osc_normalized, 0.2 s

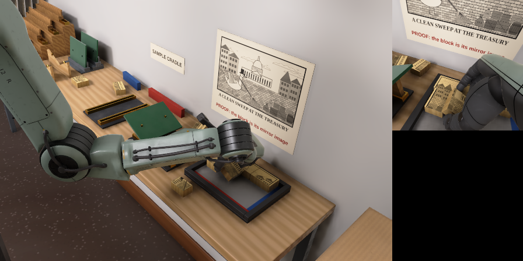R 413 -406 49, 25 37 -90, 87 -50 3, 35, tips 19 19 148, 19 93 150, 8 52 89, -13 49 80. Base. Camera -346 -540 646, 80 25 -55, 32 -95 5

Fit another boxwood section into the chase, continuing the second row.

[0.000, 0.000, 0.000, 0.000, 0.000, 0.000, 0.51, 0.003, 0.010, 0.000, 0.000, -0.010, 0.000, 0.000, 0.000, 0.000, 0.000, 0.000, 0.000, 0.000, 0.000, 0.000]
